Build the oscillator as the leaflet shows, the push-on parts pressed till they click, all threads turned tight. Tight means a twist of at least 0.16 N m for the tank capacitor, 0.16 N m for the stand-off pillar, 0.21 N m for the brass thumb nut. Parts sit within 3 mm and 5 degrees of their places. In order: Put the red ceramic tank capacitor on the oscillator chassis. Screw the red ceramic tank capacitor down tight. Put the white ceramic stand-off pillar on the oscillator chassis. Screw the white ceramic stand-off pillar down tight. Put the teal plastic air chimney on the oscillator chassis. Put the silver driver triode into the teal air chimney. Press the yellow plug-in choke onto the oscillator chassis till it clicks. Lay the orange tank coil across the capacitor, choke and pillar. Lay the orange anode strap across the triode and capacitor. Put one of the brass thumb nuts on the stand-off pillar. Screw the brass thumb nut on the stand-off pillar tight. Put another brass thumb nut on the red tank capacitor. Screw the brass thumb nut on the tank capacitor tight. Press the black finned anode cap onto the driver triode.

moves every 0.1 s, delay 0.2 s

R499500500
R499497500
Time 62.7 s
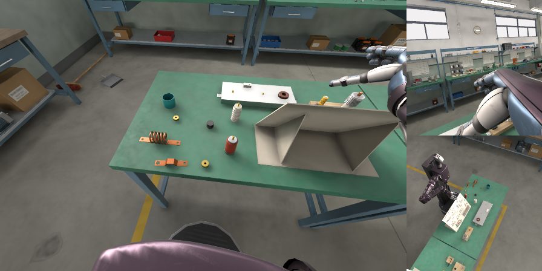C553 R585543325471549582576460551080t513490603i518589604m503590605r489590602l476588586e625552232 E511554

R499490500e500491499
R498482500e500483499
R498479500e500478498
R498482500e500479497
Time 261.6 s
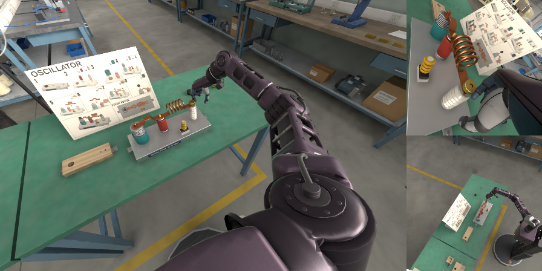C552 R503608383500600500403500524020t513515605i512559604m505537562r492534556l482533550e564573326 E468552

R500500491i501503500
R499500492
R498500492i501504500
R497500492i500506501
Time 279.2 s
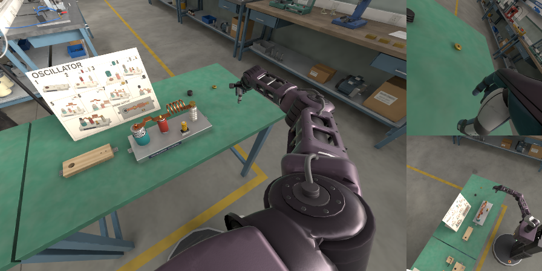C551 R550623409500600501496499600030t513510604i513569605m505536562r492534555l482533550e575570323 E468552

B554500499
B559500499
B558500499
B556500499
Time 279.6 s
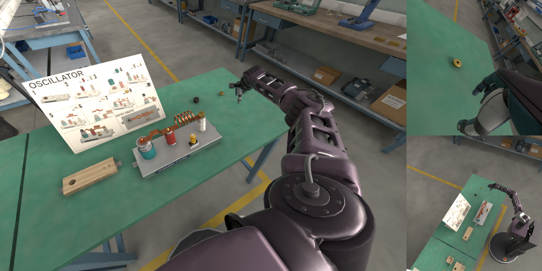C552 R550624409500600501496499600030t513510604i513569605m505536562r492534555l482533550e576570320 E468552

B551500499
B543500499
B533500499
B521500499
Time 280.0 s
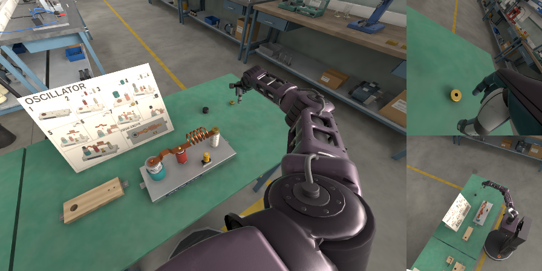C552 R551624408501600500496500600030t513510604i513569605m505536562r492534555l482533550e576570320 E468552

B508500500
hold
hold
hold
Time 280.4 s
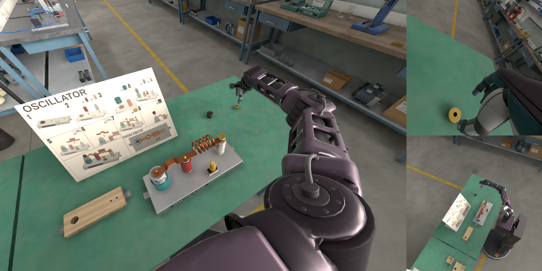C552 R551624408501600500496500600030t513510604i513569605m505536562r492534555l482533550e576570321 E468552

hold
hold
hold
hold
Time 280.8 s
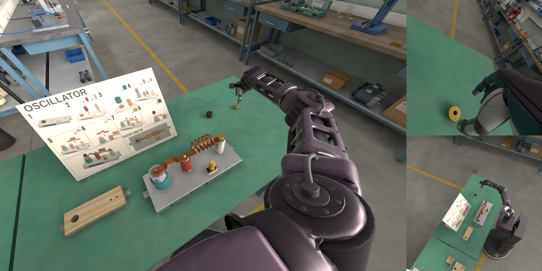C552 R550624409501600500496500600030t513510604i513569605m505536562r492534555l482533550e575570322 E468552

R500509498t500505500i500496500
R500519499t501514499i501487499m500500498r500500498l500500499
R500526499t500507500i500494500m500501500r499500500l500500499
R500526499t500497500i500503500m500500501r500500501l500500501
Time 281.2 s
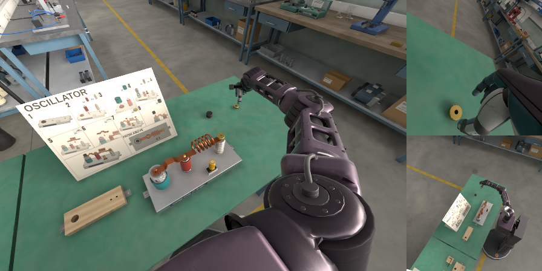C552 R551626409501600500496500600026t513512604i513566605m505536562r492534555l482533550e575570323 E468552

R500522498i499507500l500500501
R500516498500500500500
R499508499
R499502499
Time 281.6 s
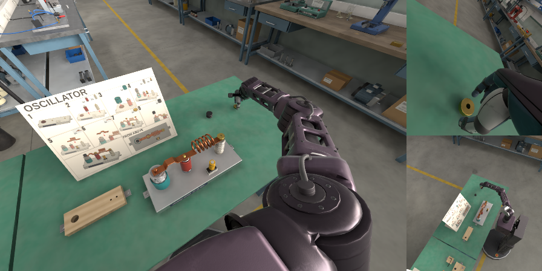C552 R551636408500600500496500600025t513513604i513566605m505536563r492534556l482533550e571575322 E468552

hold
hold
Rt500506500i500495500
R499499499500500501500
Ri500495500
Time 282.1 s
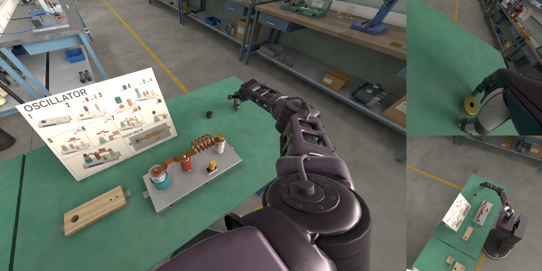C552 R551638409500600500496500600027t513512604i513567605m505536563r492534556l482533550e570576323 E468552

Rt500504500i500495500
Ri500495500
Rt500503500i500495500
Rt500503500i500495500
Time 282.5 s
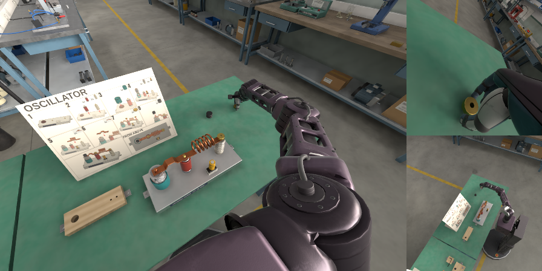C552 R550638409499600500496500600017t513518604i513560605m506536563r492534556l482533550e570576323 E468552

Rt500504500i500501500
Rt500503499i501496499m500500499r500500499
Rt500507499i501491498m500500498r500500498l500500498
Rt501510498i502487497m500500497r500500497l501500498
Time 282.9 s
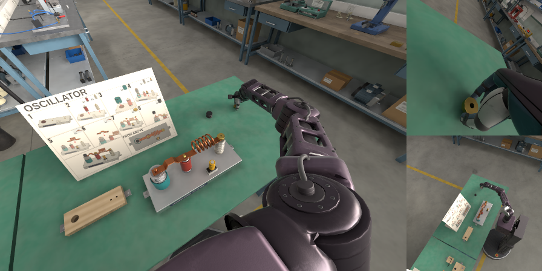C552 R550638409499600500496500600014t513520604i513558606m506536563r492534556l482533550e570576323 E468552

R500498499m500500497
R500491499t501512497i502488497m500500497r500500498l501501498
R499483498500499500500t501513497m500500497r500500498l501500498
R494474496500495500500i501489497r500500498l500500498
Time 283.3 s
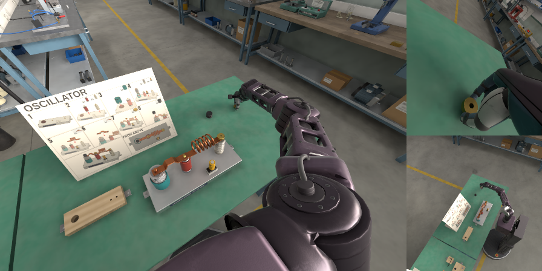C552 R551638409499600500496500600013t513520604i513556605m506536559r492534553l483533548e570576323 E468552

R489469494500491500500m500500497r500500498l500500498
R483464491500486500500
R477462488500483500500t501512497i501488497m500500497r500500498l500500498
R472463486500482500500
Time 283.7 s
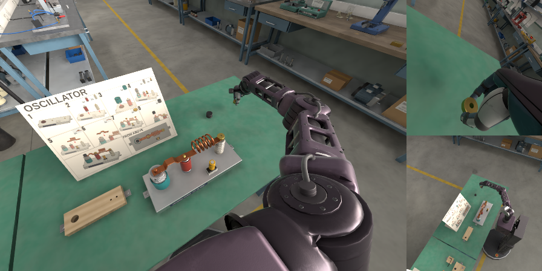C552 R548627407500600500488500599012t513521604i513556605m506536556r492534551l482533546e574572322 E468552

R468465484500482500500
R466468483500481500500m500501499r500501498l500501499
R465471483500481500500
R464473483499482500500e495490505
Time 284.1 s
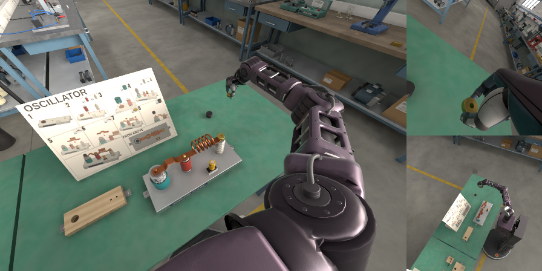C552 R536613402500600500463500593012t513521604i513556605m506536553r492534549l482533544e578567321 E468552

R462474482499482500500e492493506
R461476481500482501500r499501499l500501499e491496506
R460478480500481501500e488496508
R460480480500481500500
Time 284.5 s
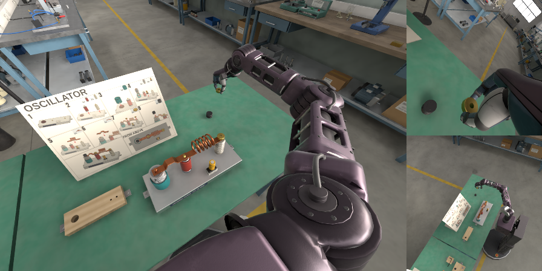C552 R522602395500600500440500580013t513521604i513556605m506537553r492535547l482534543e576564323 E468552

R460482481500482500500
R461485481500483500500
R464487483499484500500
R470490485499487500500
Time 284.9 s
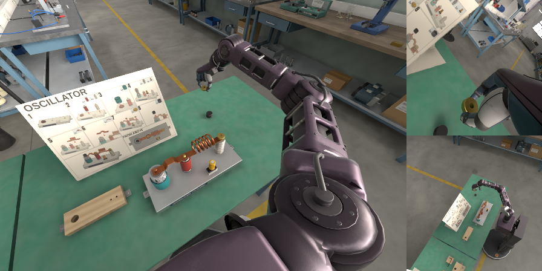C552 R505594387500600500421500562013t513521604i513556605m506537553r491535547l482535543e570563326 E468552

R478493488500491500500
R488496493500495500500
R495498497500498501500
hold
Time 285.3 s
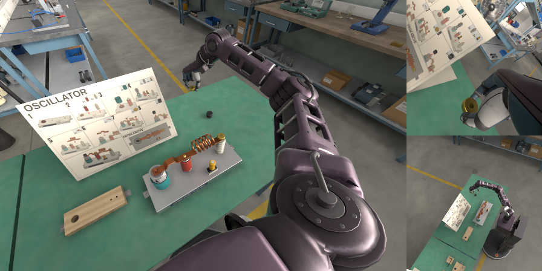C552 R494591382500600500412500548013t513521604i513556605m506537553r491535547l482535543e564562329 E468552

hold
R500499498
hold
B497502500
B490507500
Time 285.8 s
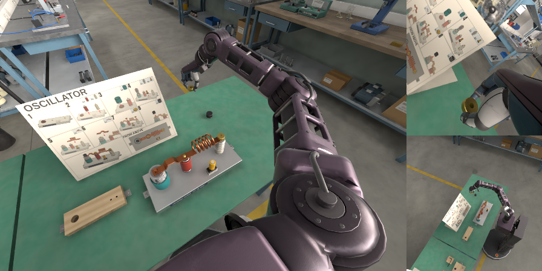C552 R494590382499600500412500547013t513521604i513556605m506537553r491535547l482535543e563563329 E468552

B481514500
B471520500
B462526500
B455531500
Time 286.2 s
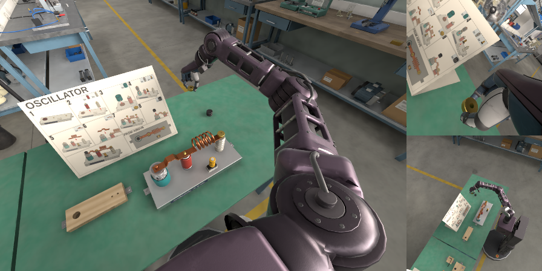C552 R494591381499600499412500547013t513521604i513556605m506537553r491535547l482535543e563562328 E468552

B451535500
B449536500
Rt500512497r500501500 B450535500
B452534500
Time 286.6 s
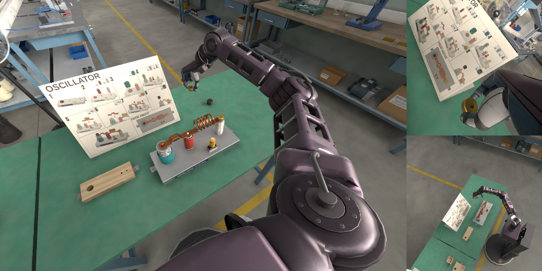C552 R494590381499600500412500547013t513521604i513556605m506537553r491535547l482535543e563563329 E468552

B455532500
B462527500
B469521500
B479515500
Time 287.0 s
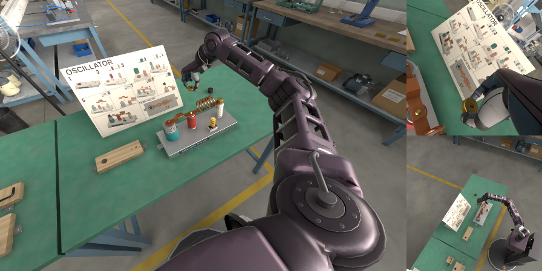C552 R494590382499600500412499547013t513521604i513556605m506537553r491536547l482535543e563563330 E468552

B490507500
hold
hold
hold
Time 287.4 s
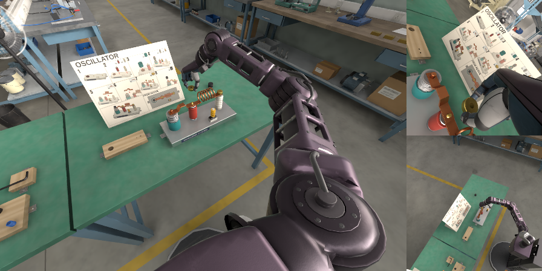C551 R494590382499600500412499547013t513521604i513556605m506537553r491536547l482535543e563563331 E468552

hold
hold
hold
hold
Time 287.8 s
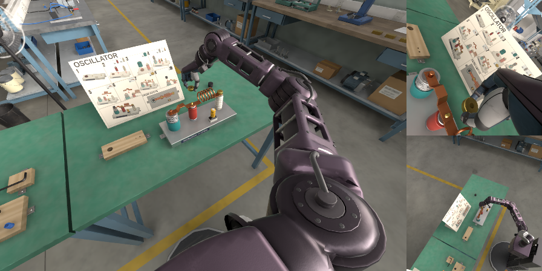C552 R494591382499600500412500547013t513521604i513556605m506537553r491536547l482535543e563563329 E468552

R500501499
R499510497
R498520496
R498525496
